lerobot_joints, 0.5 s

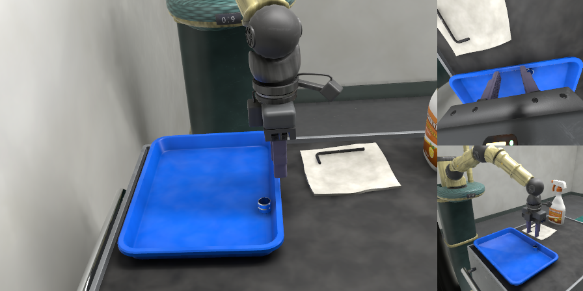R joints -4 68 17 59 -19 57 -71, 690 134 1027, -1 0 -100, 100 5 -1, 42. Torso joints 871. Camera 1411 120 1482, -86 -10 -50, -6 99 -9
{"j1.pos": -4.4, "j2.pos": 67.7, "j3.pos": 17.4, "j4.pos": 58.8, "j5.pos": -19.2, "j6.pos": 56.6, "j7.pos": -70.9, "grip.pos": 38, "t1.pos": 870.6}

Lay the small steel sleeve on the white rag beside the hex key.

{"j1.pos": -3.9, "j2.pos": 76.8, "j3.pos": 17.0, "j4.pos": 39.1, "j5.pos": -18.4, "j6.pos": 66.1, "j7.pos": -74.0, "grip.pos": 38, "t1.pos": 870.7}
